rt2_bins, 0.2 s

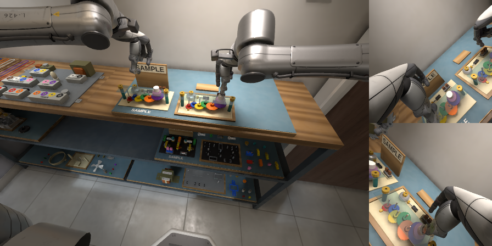R 628 -40 973, -2 -1 -100, 97 26 -2, 21, tips 14 25 136, 16 76 136, 7 47 80, -11 43 71. L 608 236 1033, -1 0 -100, -98 18 1, 30, tips 14 -18 123, 16 -83 125, 7 -47 80, -11 -43 71. Base. Camera 135 14 1295, 67 11 -74, 16 -99 0

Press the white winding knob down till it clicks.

0 126 116 145 128 129 127 201 128 129 127 128 128 128 128 128 128 128 128 128 127 128 128 128 128 128 180 128 128 128 128 128 128 128 128 128 128 128 128 128 128 128
